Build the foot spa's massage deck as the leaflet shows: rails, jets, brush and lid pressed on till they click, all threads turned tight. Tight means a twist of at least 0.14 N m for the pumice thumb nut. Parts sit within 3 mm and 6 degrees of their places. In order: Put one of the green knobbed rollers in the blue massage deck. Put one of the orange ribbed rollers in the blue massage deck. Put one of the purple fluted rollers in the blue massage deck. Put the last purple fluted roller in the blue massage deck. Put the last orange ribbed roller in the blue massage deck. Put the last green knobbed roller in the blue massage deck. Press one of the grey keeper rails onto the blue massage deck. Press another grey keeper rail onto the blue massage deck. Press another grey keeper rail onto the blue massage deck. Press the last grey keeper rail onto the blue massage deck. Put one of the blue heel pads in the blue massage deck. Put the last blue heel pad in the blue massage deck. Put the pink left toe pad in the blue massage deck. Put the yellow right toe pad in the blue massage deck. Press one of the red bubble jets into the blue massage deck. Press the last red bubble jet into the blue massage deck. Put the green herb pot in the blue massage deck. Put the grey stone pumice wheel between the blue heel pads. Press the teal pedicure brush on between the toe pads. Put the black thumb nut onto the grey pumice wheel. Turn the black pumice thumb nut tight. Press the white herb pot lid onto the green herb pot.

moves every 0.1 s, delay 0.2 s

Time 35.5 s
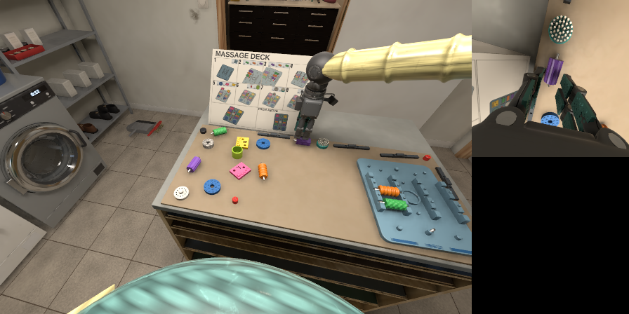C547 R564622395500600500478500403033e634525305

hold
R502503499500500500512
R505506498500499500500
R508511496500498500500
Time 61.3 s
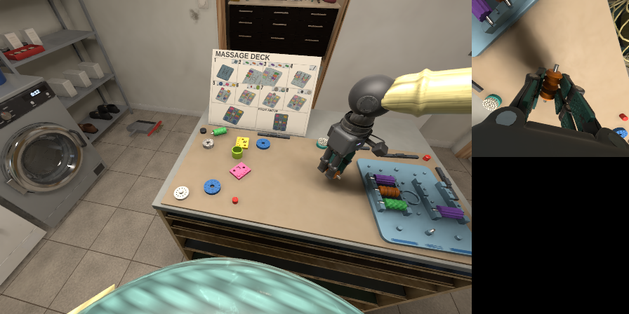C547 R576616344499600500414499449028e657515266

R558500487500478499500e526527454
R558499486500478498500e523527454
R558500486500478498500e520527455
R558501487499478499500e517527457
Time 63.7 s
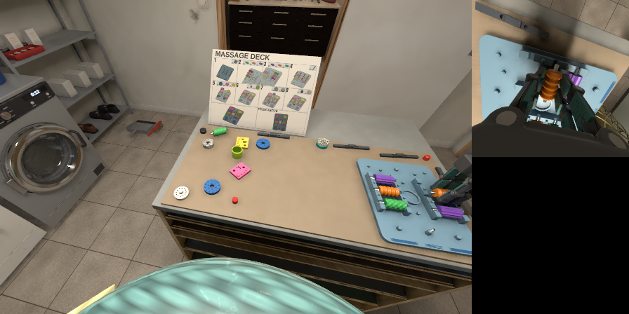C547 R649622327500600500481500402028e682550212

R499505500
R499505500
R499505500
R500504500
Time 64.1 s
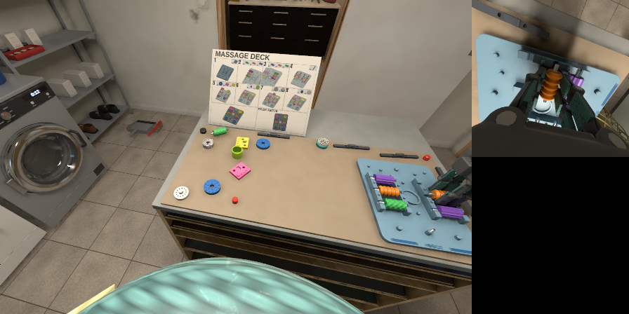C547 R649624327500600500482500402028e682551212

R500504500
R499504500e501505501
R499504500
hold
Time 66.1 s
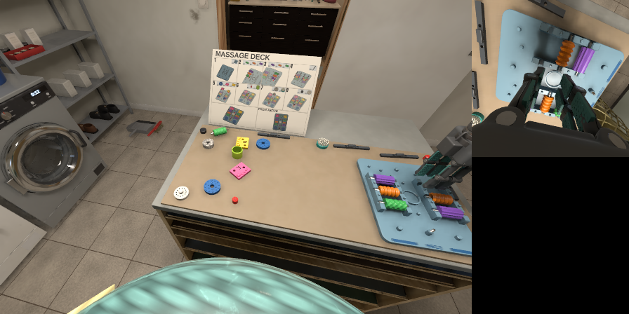C547 R634612334501600499485500401032e679540225

R443502528501494500500e480479552
R443502527501494501500e478481551
R444502526500494501500e476484551
R445502527500494501500e474487551
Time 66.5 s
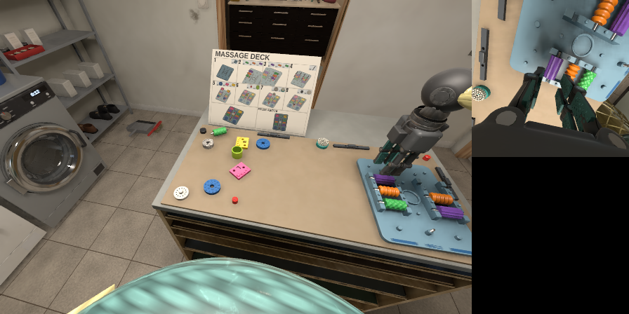C547 R610613346501600499493499400032e671529247

R445502527501494501500e472489549
R444501527501494501500e470490548
R444502526501494501500e467492548
R444502527501494501500e465495547
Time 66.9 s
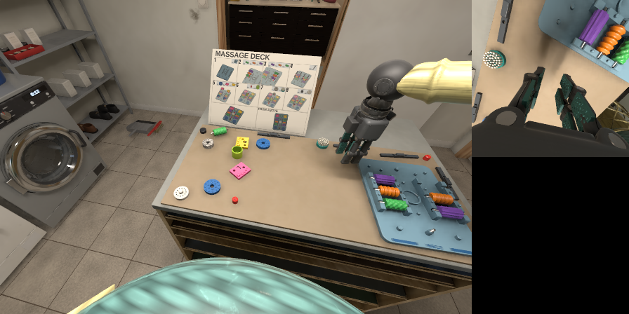C547 R586614358501600499502499400032e659522270

R445502527500494501500e464497545
R445502526500495501500e463499543
R445501527501495501500e460500542
R445501527501494500500e459502540
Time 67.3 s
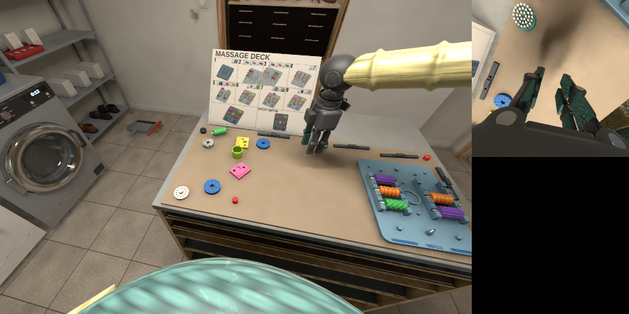C547 R561614369501600499511499401032e643519291

R444502527501494500500e457504539
R445502527501494501500e457505536
R445502527501494501500e456507533
R445502527501494501500e454509532
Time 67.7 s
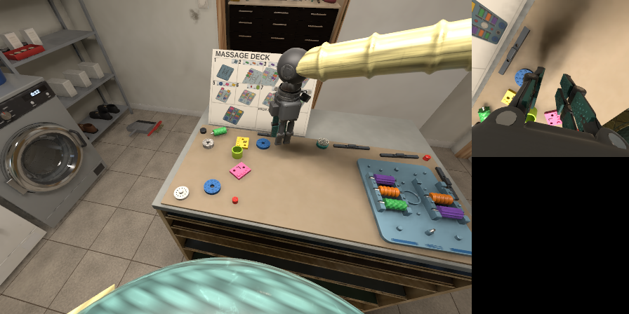C547 R537615381501600499519499402032e625520309

R445502527501494501500e453510530
R446502527501494500500e452511528
R447502526501495500500e452512525
R449502525501496501500e453513522
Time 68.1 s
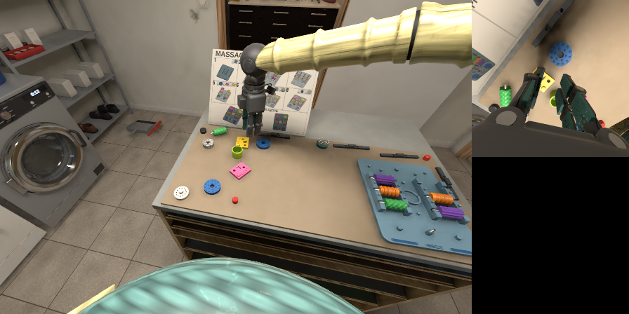C547 R510616394501600499529499404032e599524327

R455503522501497501500e457513518
R462504519e462513515
R471507515501499500500e471511511
R480510511e479510508
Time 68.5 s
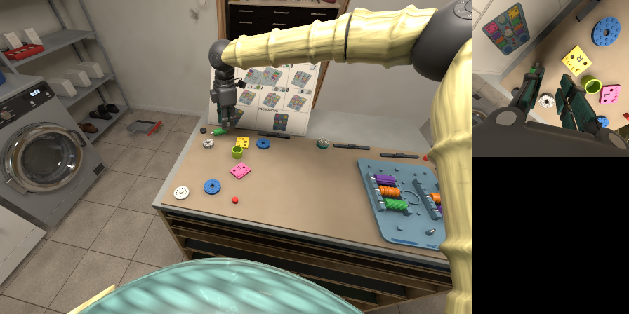C547 R489617404501600499535499406032e579530335

R490510506
R498508502
R501504500
hold
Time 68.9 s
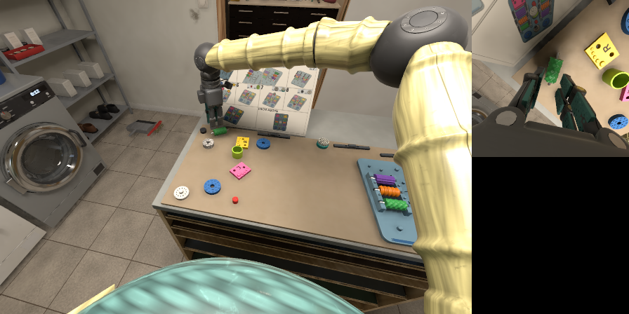C547 R482620408501600499535499406032e573533337

hold
hold
hold
R503502500500500500513
R507505500
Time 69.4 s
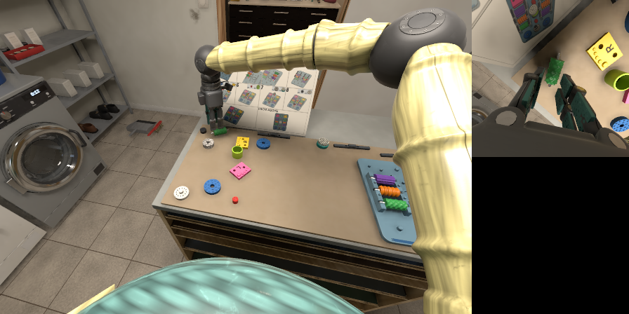C547 R482621408501600500535500406032e573533337

R509511500
R508515500
R505516500
R502514500e503509503
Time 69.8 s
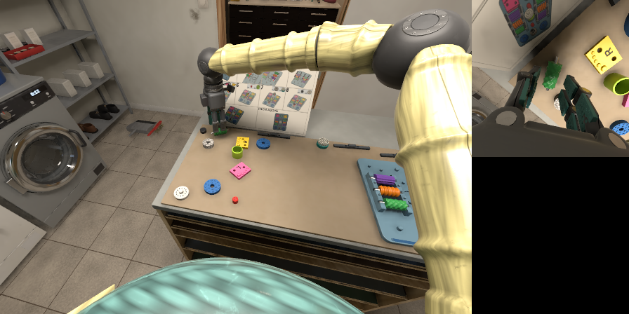C547 R485625408501600500535500406045e576535338

R500509500
R500506500
hold
hold
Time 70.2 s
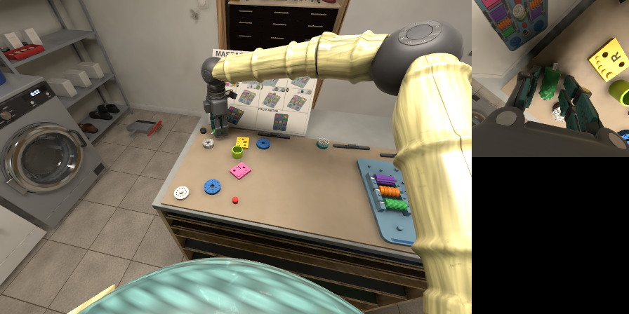C547 R486630408501600500535500406045e576538339

hold
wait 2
R500500500500500500474
hold
hold
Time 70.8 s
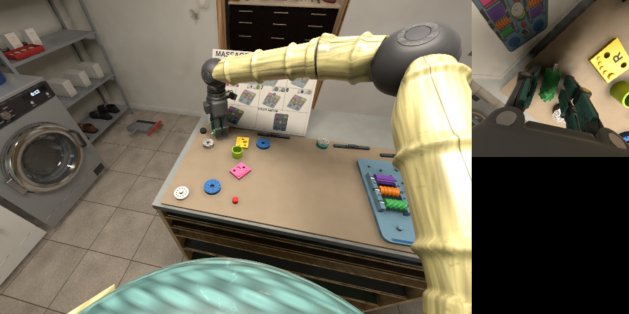C547 R486631409501600500535500406045e576538339

hold
hold
hold
R500496499
R500491499
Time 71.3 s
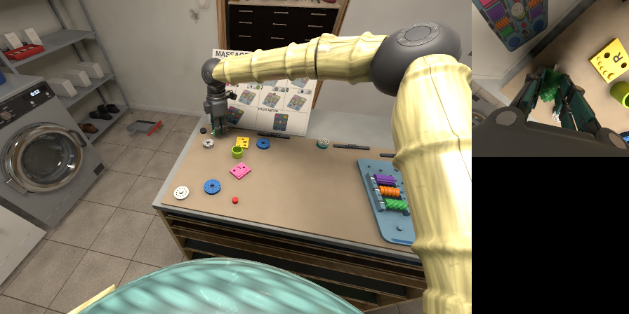C547 R486631409501600500535500406028e576538339

R502482499
R505471498
R518469492e520483489
R537475484500501500500e539483484
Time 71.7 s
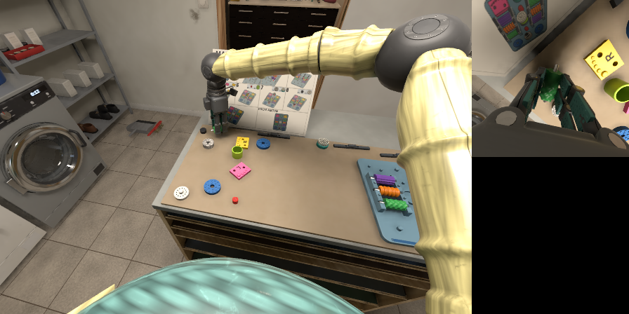C547 R486625408501600500535500406028e577535338

R552484479499502500500e550483479
R557492476499504500500e552485476
R557498475499506500500e552489474
R558500475499506500500e551491472
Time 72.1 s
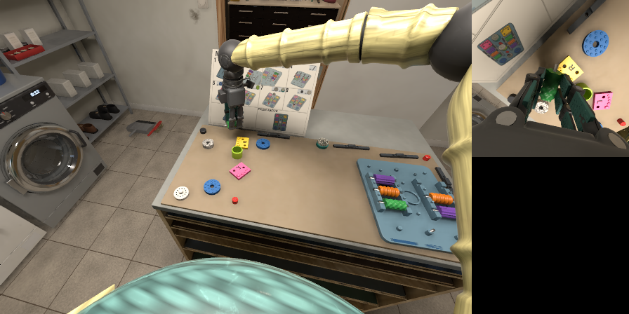C547 R506616400500600501532500405028e597526328

R559500476499506500500e549492470
R559500476499507500500e548494468
R559500475499507499500e547495466
R558500475499507499500e545497464
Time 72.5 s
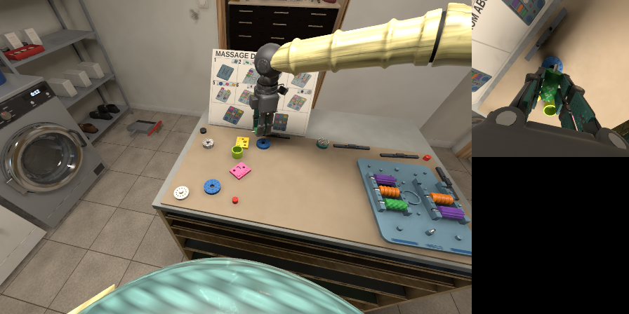C547 R532615389500600500523500403028e619522314

R558500475499506499500e543498462
R558500475499506500500e542499460
R558500476499507500500e540501459
R558500476500507499500e538503458
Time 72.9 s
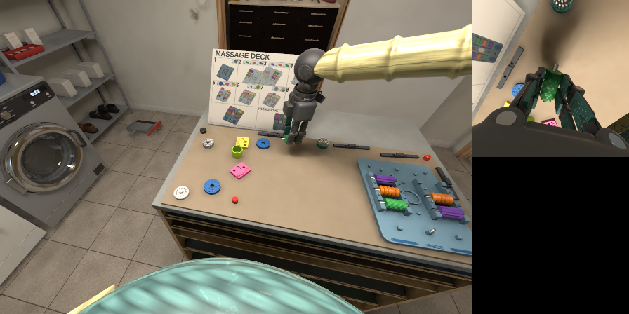C547 R554615379500600500515500401028e634521302

R558501476500506499500e537505455
R558500475499506499500e535507454
R559500475499507499500e533509453
R559500475499507500500e530510452
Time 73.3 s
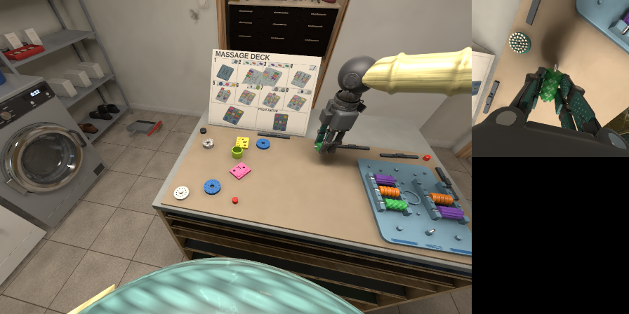C547 R583615367500600500504500400028e655523278

R558500475499506500500e528512452
R558500475499506499500e526514452
R559500476500507499500e523515452
R559500476500507499500e520516452
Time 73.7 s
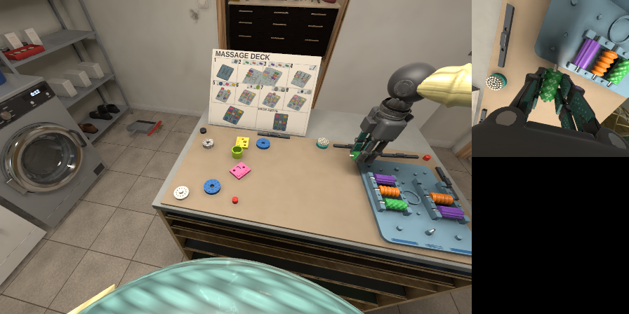C547 R605615357499600500495500400028e665527261

R558500476499506499500e518518454
R556500476499506499500e516519455
R553501478499505499500e513519460
R547503480
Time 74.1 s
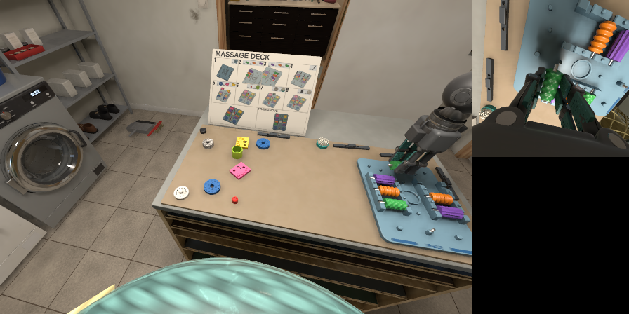C547 R633615345499600500484500401028e677537235

R537506484499501499500
R527509489500501499500
R516511494
R507511497
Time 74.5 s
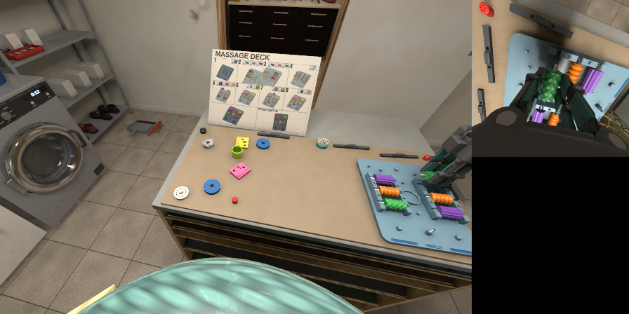C547 R648617338500600500482500402028e679543225

R501507499
hold
hold
hold
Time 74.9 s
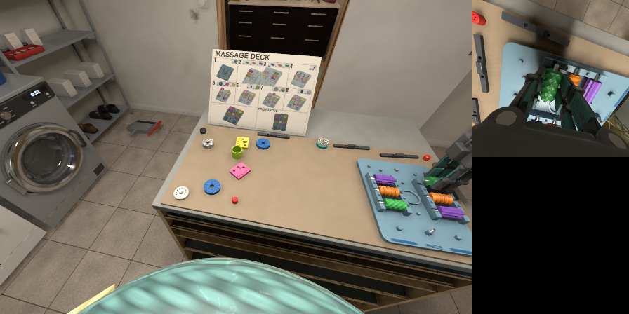C547 R651621337500600500482500402028e680545222

R499500501
hold
hold
hold
hold
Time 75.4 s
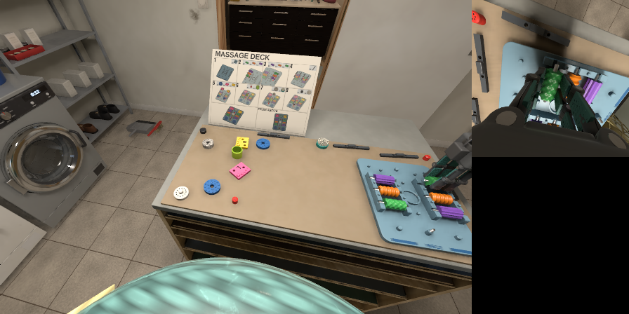C547 R651621337500600500482500402028e680545222

hold
R500501500
R500504500500499500500
R500505500
R500504500
R499504500
R499505500
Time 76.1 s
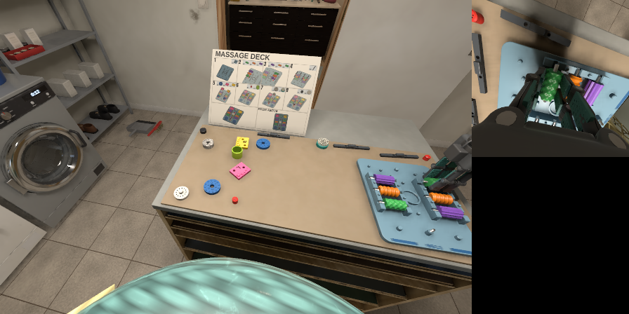C547 R652623337500600500483500402028e680545222

R499505500
R499504500
R499504500
R500504500
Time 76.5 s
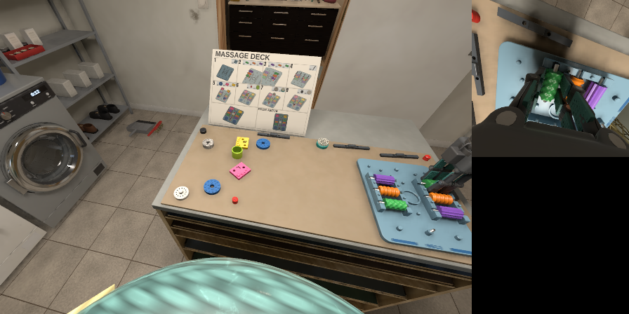C547 R652625337500600500482500402028e681546223

R500503500
hold
hold
hold
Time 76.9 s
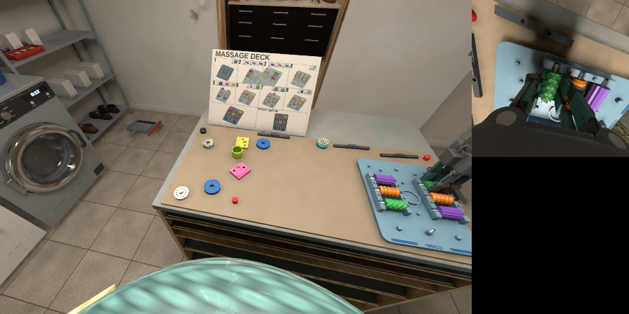C547 R652627337500600500482500402028e681546223

hold
R499500500500500500510
R499500500500500500504e501503499
Re501503499
hold
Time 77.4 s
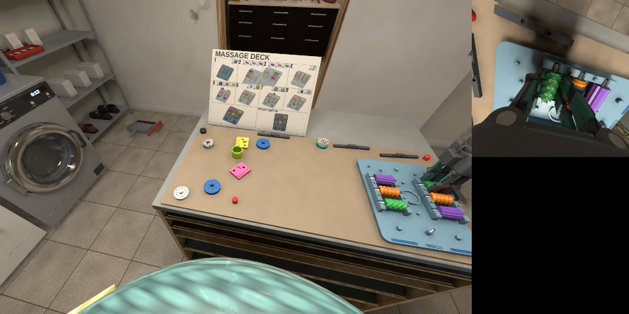C547 R652627337500600500482500402034e681546223

R499497500
R499493500
R499488500
R500479502
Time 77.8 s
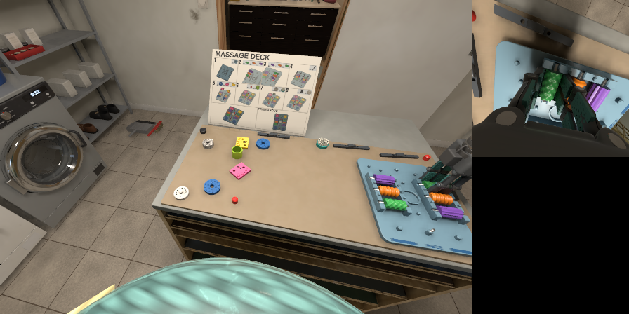C547 R651627337500600500482500402032e681547223

R499471507500502500500
R499474518500510500500e495486516
R500483528499518500500e493484527
R500493530499525500500e492485530
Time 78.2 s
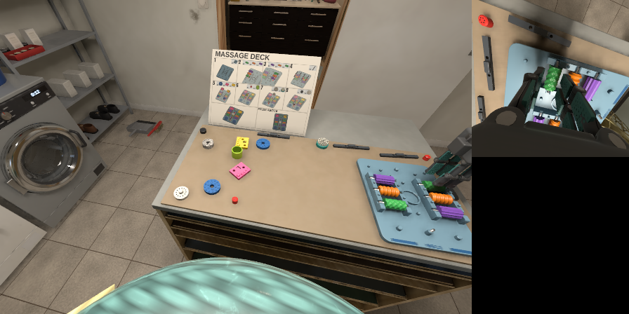C547 R652617340500600500479500402032e680544223

R500497526500529500500
R500500523501530500500
R499501524501530500500
R499503525500530499500e492492525
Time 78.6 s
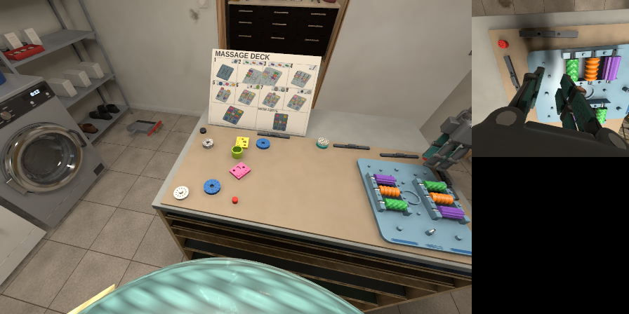C547 R652614353499600499439499421032e676536238

R499503524500530499500
R500503524501530500500
R500503524501530500500
R500503523500529500500e492495522
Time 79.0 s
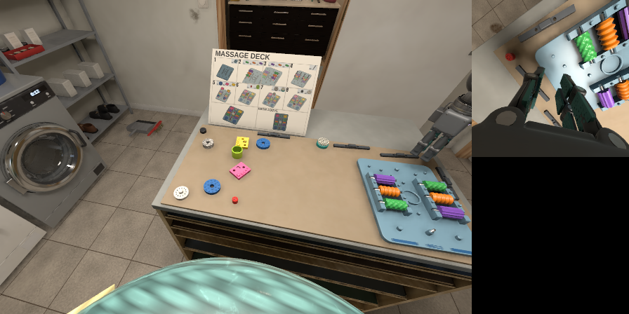C547 R652615364500600499410499457032e672532249

R500503522501527500500
R500504520501524500500
R500505519500520500500
R499508519500512500500
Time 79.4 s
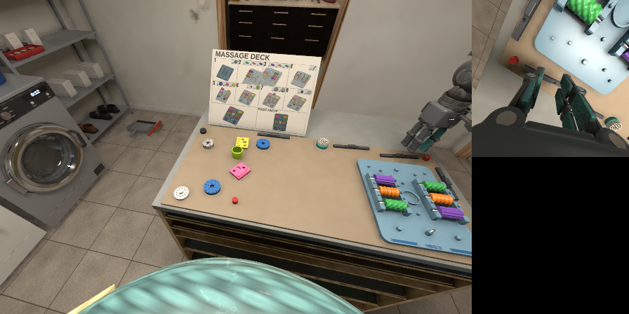C547 R652617372499600499400499493032e669530256

R499511517501505500500
R500510510e499507509
R500507503
hold
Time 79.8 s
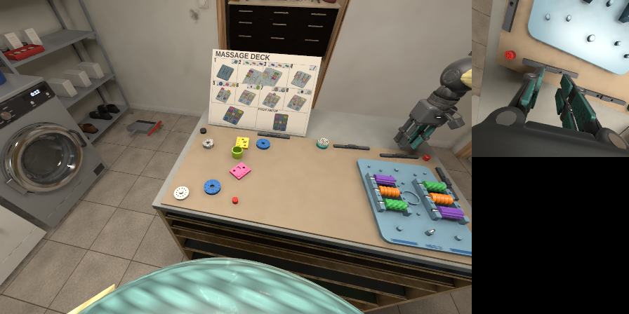C547 R653621380499600499400499509032e665530266

R499501500
R499500500
hold
hold
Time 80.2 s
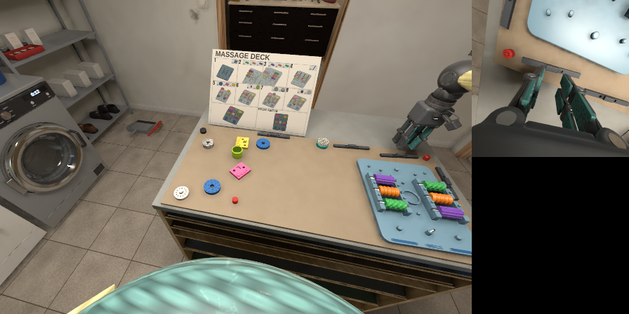C547 R653622380499600500400499509032e665531266

R499504499500500500508
R499510498
R500516497
R500517497
R499513498
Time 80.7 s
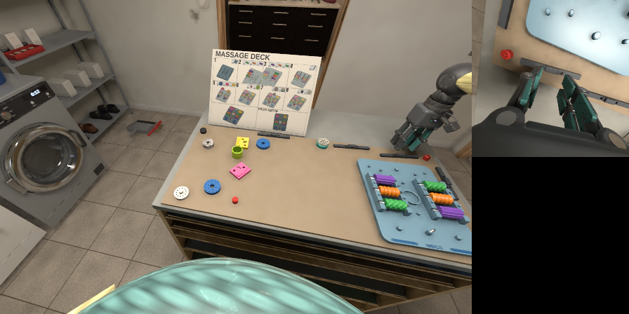C547 R653625380499600500400499509040e666532266

R499507499
hold
hold
hold
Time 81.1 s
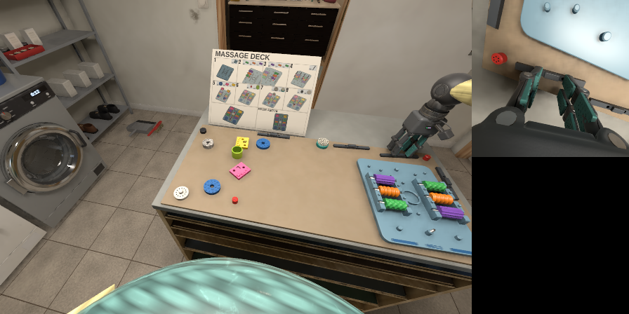C547 R653630379499600500400499509040e666533266

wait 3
R500500500500500499478
hold
R499500501500500500500
Re502504500
R499498500
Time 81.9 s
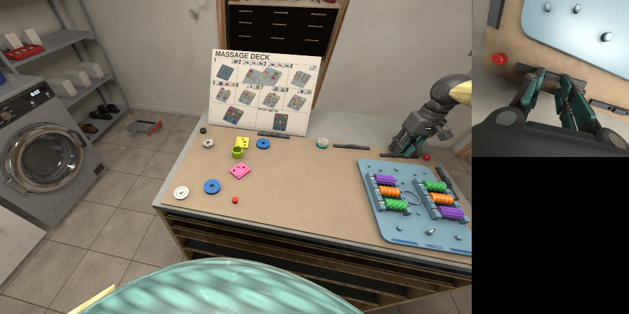C547 R653631379500600500400500509027e666533266

R500494499
R499488499
R496478498
R493469494500499500500
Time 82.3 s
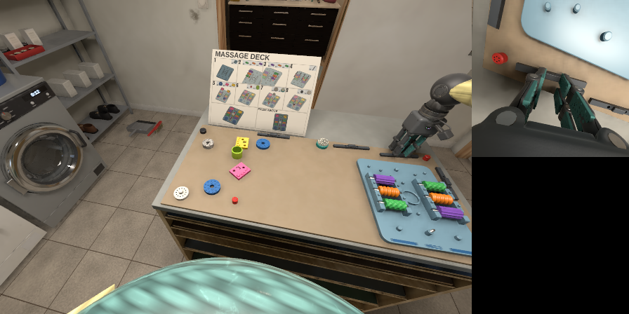C547 R653629379500600500400500509027e666533266

R483470485500491500500e502489483
R473477475499482500500e505493478
R469487472499475500500e506497479
R469493474499471500500e506499482
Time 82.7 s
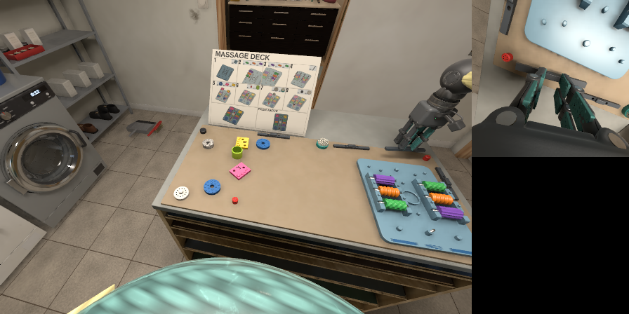C547 R649619376500600500400500503027e667529261

R470497474499470500500e506501484
R470498474500469500500e506503484
R470498473500469500500e506504485
R471498474499470500500e505503487
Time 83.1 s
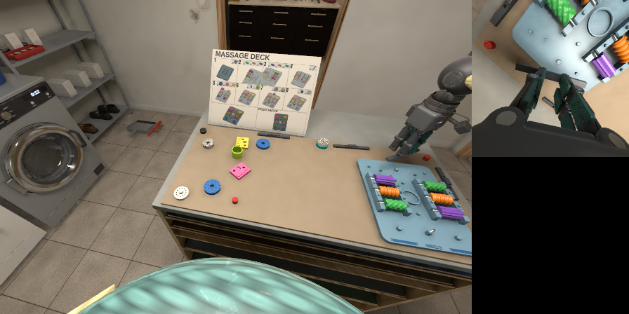C547 R636615364500600500407500463027e669528252

R470498474499470500500e504503488
R470499474499469500500e504504489
R471499474500470500500e504503489
R472499476500472500500e503503492
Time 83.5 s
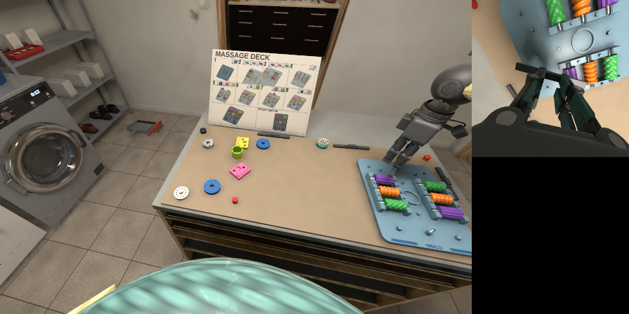C547 R623614352501600500434501425027e671529246

R473500477499476501500
R475502478499480501500
R479505482500488500500
R484508486500496500500
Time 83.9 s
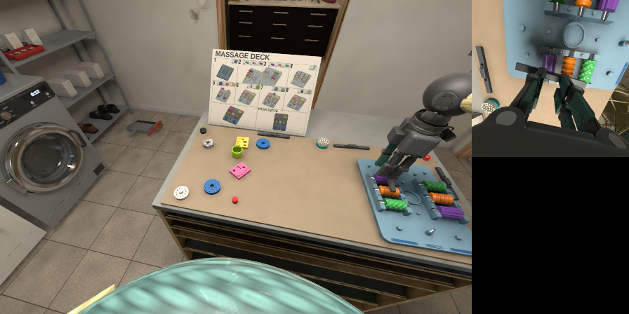C547 R610614341501600501471501404027e673530242

R491509493
R497508498
hold
hold
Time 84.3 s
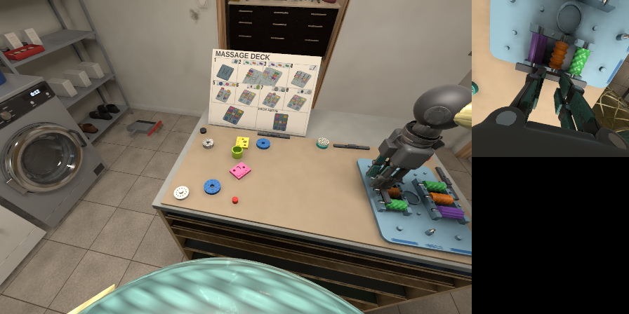C547 R604617335501600501482501402027e673530241

hold
R499500500
hold
hold
hold
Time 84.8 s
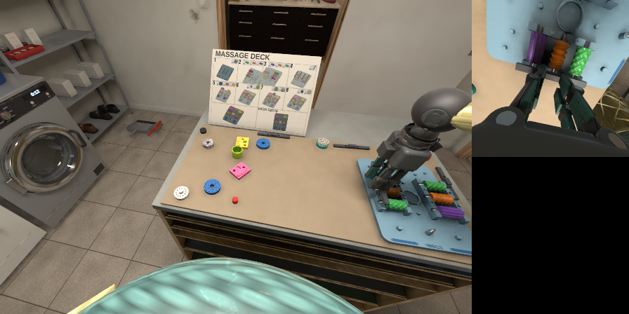C547 R603618335500600501481501402027e673530242

R500501499
R501503499
R500504499
R500504499e502505501
R500504500
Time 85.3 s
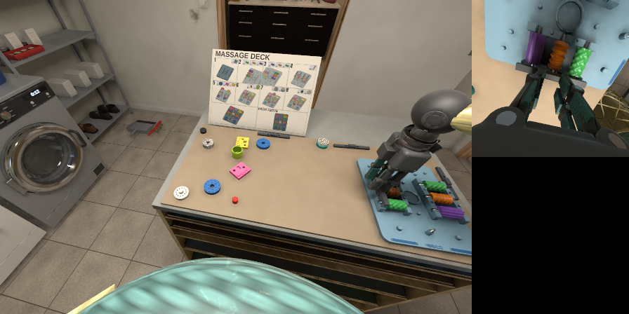C547 R604619335500600501481501402027e673531242

R500505500
R499505500
R499505500
R500505500
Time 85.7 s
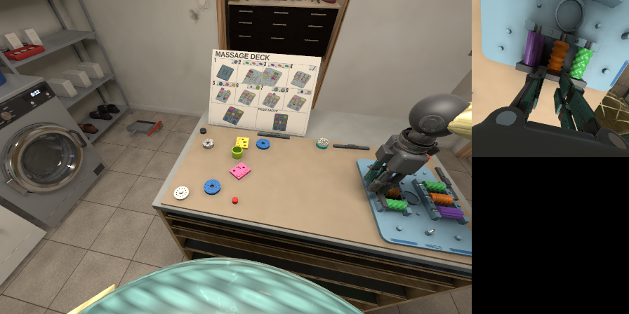C547 R604621335500600501481501402027e674533242

R500504500
R500505500
R500507500
R500508500
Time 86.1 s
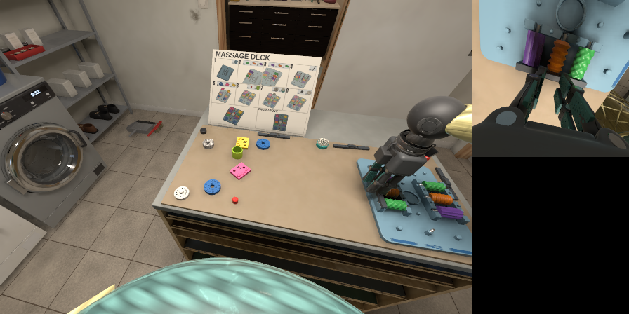C547 R604622335501600501481501402027e674533243

R500508499
R500500500
hold
hold
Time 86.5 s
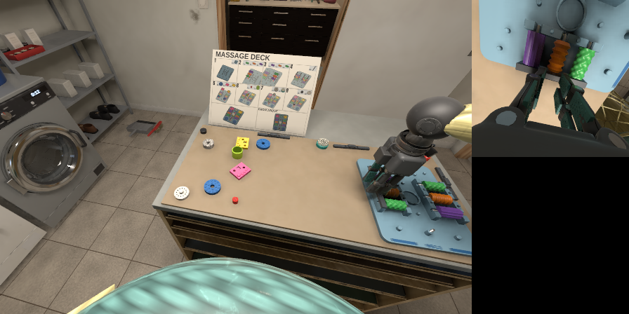C547 R604622335501600501482501402027e674533243

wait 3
R499499500
hold
hold
R499498499500500500510
R499498499500500500509
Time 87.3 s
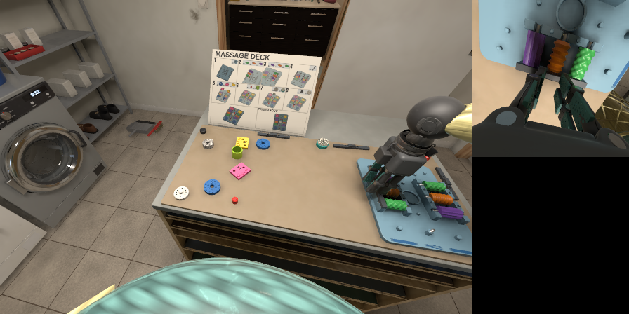C547 R604622335501600501482501402027e673532242

hold
R500500500
R500497501
R500492501
